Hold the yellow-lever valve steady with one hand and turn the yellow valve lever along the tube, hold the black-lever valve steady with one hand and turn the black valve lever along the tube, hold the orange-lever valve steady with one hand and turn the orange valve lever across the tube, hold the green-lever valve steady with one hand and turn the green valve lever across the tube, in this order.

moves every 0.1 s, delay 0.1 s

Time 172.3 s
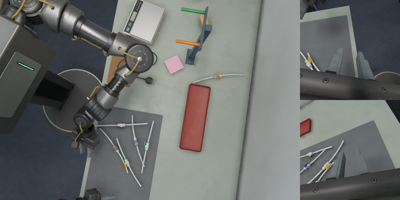C584 R464767168575566495478517404022e367688137 L433763218487565425411526538030e492705310

R504514483485511509500 L500498497487485505500
R503512487487510508500 L501498498488487504500
R503509492490508505500 L502499499490490503500
R502506496493505503500e522500508 L501499500493494502500
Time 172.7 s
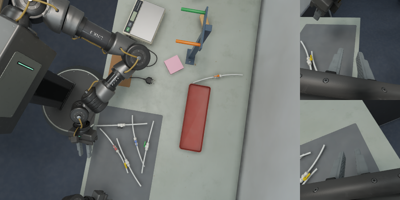C584 R466773160565571472464497407022e380687141 L433762217499551414404525516030e488723318

R500503499e514497505
Re506497502 L500499499
hold
hold
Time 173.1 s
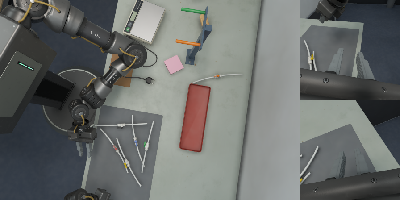C584 R466774159562570465460490409022e385687143 L433762217503546411403524509030e485730321

hold
B500500505
B500500516
B500500528
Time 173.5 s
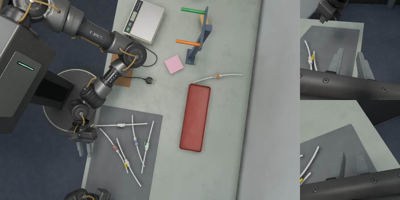C584 R467774160562570466461490408022e386687143 L434762217504546411403524508030e485730322

R502500502 L501500502500499500500 B500500540
B500500550
B500500559
B500500566
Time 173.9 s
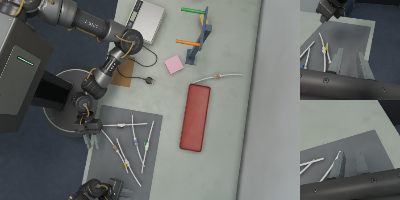C584 R484774175566570474473490404022e403687147 L443762227516546413403524495030e481730335

R500499501 B500500572
L501500501 B499500576
R501499502 B499500578
B499500580
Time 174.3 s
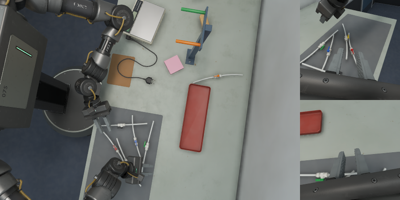C584 R508774204570570489494490401022e434687158 L457762246534546418406524474030e470730359

B499500577
B499500572
B500500567
R499500499 B500500560
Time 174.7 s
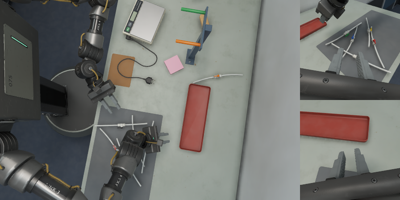C584 R525774240571570505517490402022e464687179 L466762269552546428415524453030e453730382

B499500550
L499500499 B499500541
R499499498 B500500529
L499500498 B500500517
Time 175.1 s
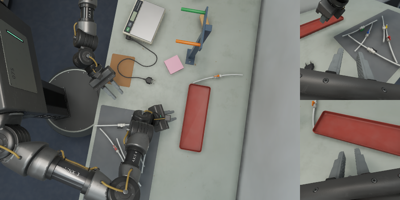C584 R531774263569570515531490405022e481687196 L468762284562546436422524442030e438730395

R500500497 L500500498 B501500507
B508500503
R500500499 B520500504
B534500505
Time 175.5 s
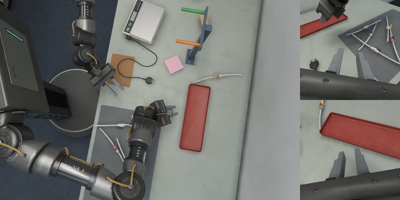C584 R533774267569570517533490406022e486687200 L469762286564546438424524440030e435730398

B545500506
B554500508
B560500511
B563501514
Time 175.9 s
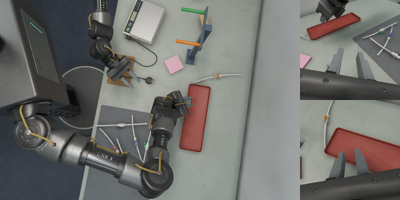C584 R555774279568570519537490407022e506687209 L491762296566546440426524437030e450730405

B563501515
B561501514
B554500512
B546500510
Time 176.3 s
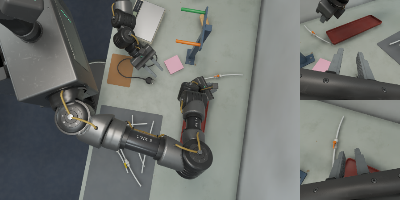C584 R581775297567571523541490409022e535687224 L516762310568546443429524434030e471730417

L497498498 B536500508
B523500506
B510500503
hold
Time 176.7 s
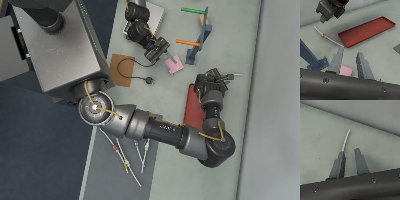C584 R594775304567571524542490410022e552687232 L529762317569546444430523433030e483730424

hold
hold
hold
hold
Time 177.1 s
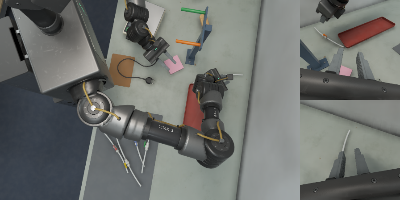C584 R593774304567570524543490410022e553687233 L528762317569546445430524433030e483730424

hold
hold
hold
hold
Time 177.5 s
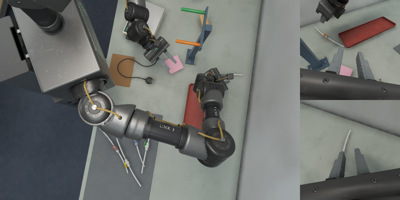C584 R593774305567570524543490410022e553687233 L528762317570546445430524432030e483730425

hold
R500501501500500502500 L501501499
R499501501500501505500 L502501496499499501500
R499503503499502509500 L504502492498497503500
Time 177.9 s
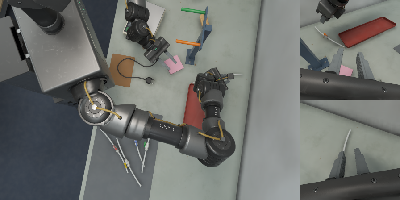C584 R593775305566572524543491410022e553687233 L529762317570546445430524432030e483730425

R500505504498504513500 L508503488497496504500
R500508506498505517500 L511503484496496504500
R500508507497506519500 L512504482496496504500
R499509507497507520500 L512504481496496504500
